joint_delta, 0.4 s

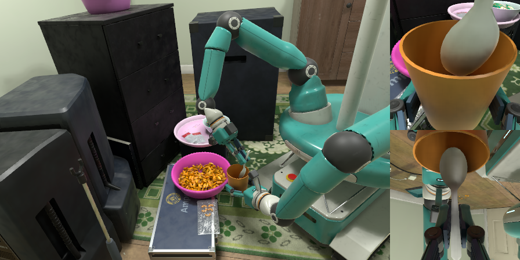R joints 18 41 113 35 48 33, 421 -135 398, -10 75 -65, -98 -18 -5, 9. L joints -4 87 89 86 56 6, 428 -160 268, -8 -97 -25, -100 9 0, 70. Torso joints 78. Camera 898 370 955, -43 -73 -53, -83 55 -9

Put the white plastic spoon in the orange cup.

R534570461496481460497 L500500500500501500497
